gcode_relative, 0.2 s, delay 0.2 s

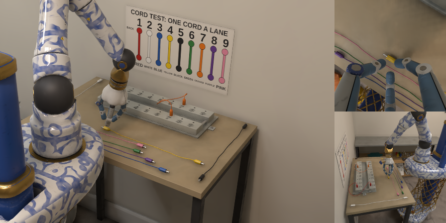R 392 49 50, 2 26 -97, -4 -96 -26, 21, tips 0 -18 146, 16 9 146, -16 9 146. Base. Camera -867 -802 940, 78 39 -49, 47 -88 5

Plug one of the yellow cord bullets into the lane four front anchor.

G91 G1 X0.1 Y0.0 Z-9.1 A0.0 B0.0 C0.0 S20.5
